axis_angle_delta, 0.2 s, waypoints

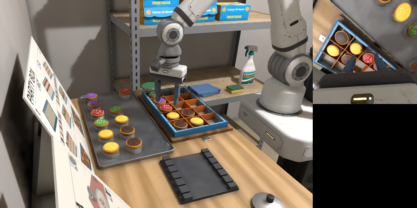R 505 -22 858, 0 0 -100, 78 -63 0, 53. Base. Camera 760 723 1250, -25 -85 -46, -96 27 2

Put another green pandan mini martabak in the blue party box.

position: 5.5 -1.9 0.2; rotation: -0.53 -0.85 -0.02 0.2
base: 0.0 0.0 0.0
